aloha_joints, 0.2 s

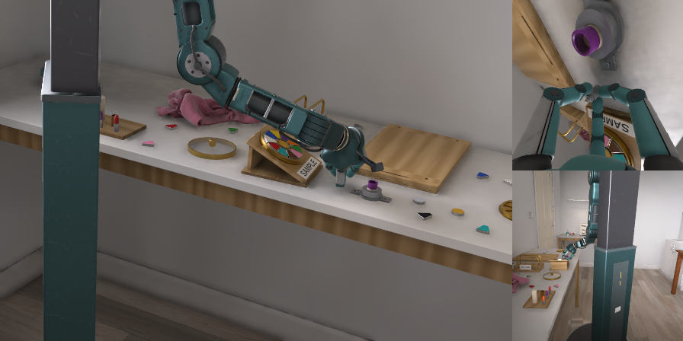R joints 17 4 67 76 -44 118, 486 47 27, 25 54 -80, -94 -8 -35, 13, tips 0 -18 152, 8 5 149, -14 8 152. Torso joints 809. Base. Camera -106 -1676 761, 20 90 -38, 98 -18 9
[0.291, 0.066, 1.176, 1.327, -0.767, 2.066, 0.09, 0.000, -0.018, 0.152, 0.008, 0.005, 0.149, -0.014, 0.008, 0.152, 0.809, 0.000, 0.000, 0.000]

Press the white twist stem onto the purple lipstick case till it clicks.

[0.290, 0.073, 1.148, 1.348, -0.761, 2.036, 0.00, 0.000, -0.012, 0.150, 0.008, 0.005, 0.149, -0.008, 0.003, 0.149, 0.809, 0.000, 0.000, 0.000]
